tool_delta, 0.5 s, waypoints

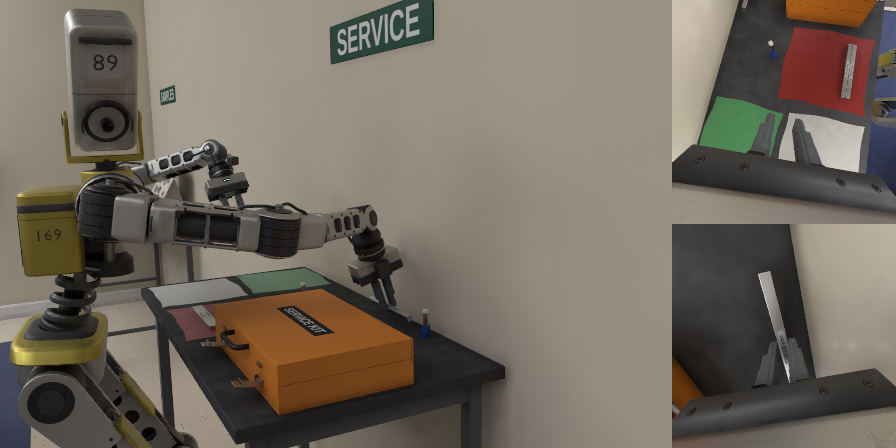R 107 403 1377, 28 95 13, 87 -31 39, 12. L -275 239 1685, 35 85 -39, -89 17 -43, 26. Base. Camera 450, 0 16 99, 100 3 0

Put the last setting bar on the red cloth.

R589449415504500500488 L500500500
